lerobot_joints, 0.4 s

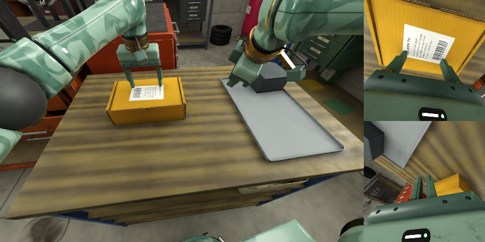R joints 143 60 -109 130 114 -98 -128, 513 -259 150, 47 -7 -88, -62 68 -38, 11. L joints 109 -5 -74 45 123 -126 -96, 645 -15 100, 5 -1 -100, 18 98 0, 84. Torso joints 172. Base. Head -16 50. Camera 220 -21 379, 62 -18 -77, -27 -96 0
{"right_j1.pos": 143.3, "right_j2.pos": 60.1, "right_j3.pos": -109.0, "right_j4.pos": 129.6, "right_j5.pos": 114.3, "right_j6.pos": -98.2, "right_j7.pos": -127.5, "right_grip.pos": 10, "left_j1.pos": 109.3, "left_j2.pos": -5.5, "left_j3.pos": -73.9, "left_j4.pos": 45.2, "left_j5.pos": 122.8, "left_j6.pos": -125.7, "left_j7.pos": -96.4, "left_grip.pos": 76, "t1.pos": 172.3, "forward.pos": 0.0, "left.pos": 0.0, "turn_left.pos": 0.0, "pan.pos": -16.0, "tilt.pos": 49.9}

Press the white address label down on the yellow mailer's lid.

{"right_j1.pos": 143.2, "right_j2.pos": 60.1, "right_j3.pos": -109.0, "right_j4.pos": 129.6, "right_j5.pos": 114.1, "right_j6.pos": -98.2, "right_j7.pos": -127.5, "right_grip.pos": 10, "left_j1.pos": 108.0, "left_j2.pos": -5.1, "left_j3.pos": -74.0, "left_j4.pos": 46.2, "left_j5.pos": 121.3, "left_j6.pos": -124.4, "left_j7.pos": -96.8, "left_grip.pos": 76, "t1.pos": 172.3, "forward.pos": 0.0, "left.pos": 0.0, "turn_left.pos": 0.0, "pan.pos": -15.8, "tilt.pos": 50.0}
